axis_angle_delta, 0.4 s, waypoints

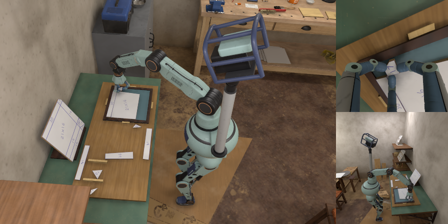R 555 -340 35, -1 -3 -100, -60 80 -2, 24, tips 0 -21 133, 17 10 132, -17 10 133. Base. Camera 246 1050 1443, -2 -65 -76, -100 -4 6

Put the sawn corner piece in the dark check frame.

position: 2.0 -0.2 -0.3; rotation: 0.72 0.69 0.04 1.6; gripper: 0.9; thumb: 0.0 0.7 -0.4; index: -0.6 -0.5 -0.4; middle: 0.6 -0.6 -0.4
base: 0.0 0.0 0.0
